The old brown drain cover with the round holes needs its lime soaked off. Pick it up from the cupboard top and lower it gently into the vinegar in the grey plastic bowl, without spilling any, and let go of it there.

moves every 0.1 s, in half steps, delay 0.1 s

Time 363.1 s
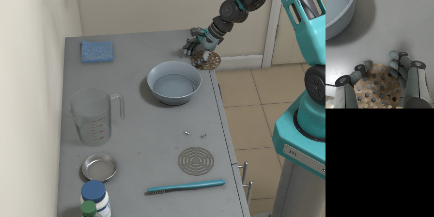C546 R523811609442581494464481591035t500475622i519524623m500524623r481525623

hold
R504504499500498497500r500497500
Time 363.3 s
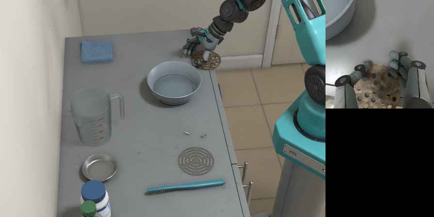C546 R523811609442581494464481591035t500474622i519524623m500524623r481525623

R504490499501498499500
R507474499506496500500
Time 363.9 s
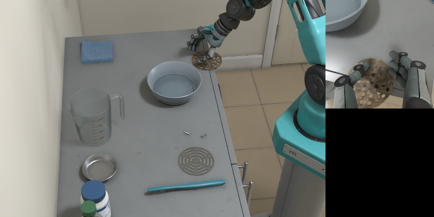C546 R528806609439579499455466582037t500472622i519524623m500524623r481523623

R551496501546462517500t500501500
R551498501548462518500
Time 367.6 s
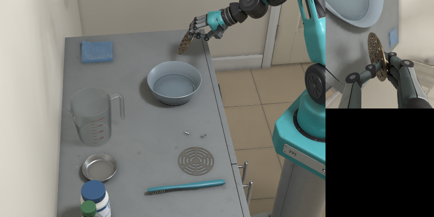C546 R522781606419558509443418507000t500496618i519507623m500506623r481506623

R447468410495522480500
R450484401495524480500
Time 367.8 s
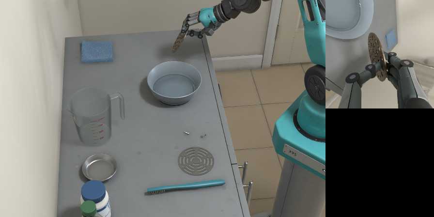C546 R516775598423563513439422512000t500496618i519506623m500506623r481506623

R454496403495524480500
R460498408496522482500t500514493i500485492
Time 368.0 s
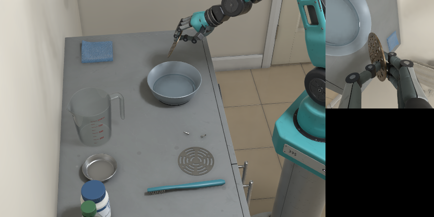C546 R511774588429568518434427519000t500496618i519506623m500506623r481506623

R469498427498518486500
R477498450497514491500
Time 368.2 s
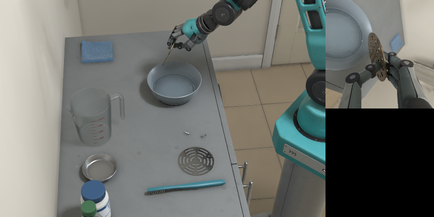C546 R507774578436573523431432525000t500496619i519506623m500506623r481506623

R488498476497508494500
R496500490
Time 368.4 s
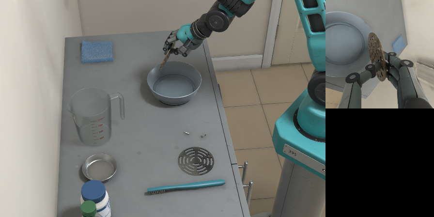C546 R504774573440576525430435529000t500496619i519506623m500506623r481506623

hold
R500500500
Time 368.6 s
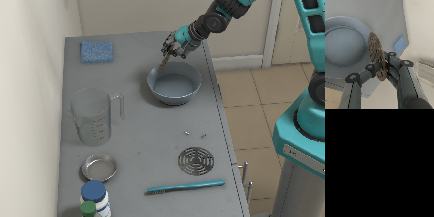C546 R504774572441577526430436531000t500496619i519506623m500506623r481506623

R500502503
R499514501
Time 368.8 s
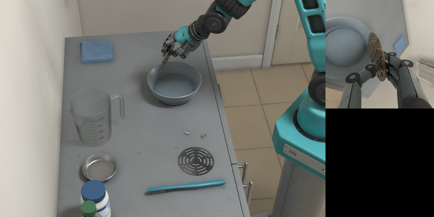C546 R504774572441577526430436531000t500496619i519506623m500506623r481506623

R496528501t500513493i500485491m500486492
R496542501
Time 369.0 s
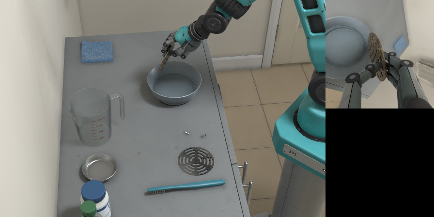C546 R504775572441577526430436531000t500496619i519506623m500506623r481506623

R496552501
R496554501
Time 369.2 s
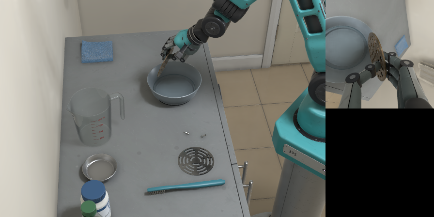C546 R503779572441577525430436531000t500496619i519506623m500506623r481506623

R496550501
R496544501
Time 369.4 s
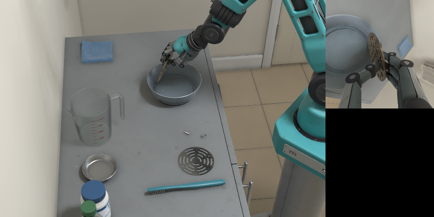C546 R502785572441577525430436531000t500496619i519506622m500506622r481506623

R499536501t500510496i500489494m500489494r500488494
R501528499t500503498i500496498m500496498r500496498
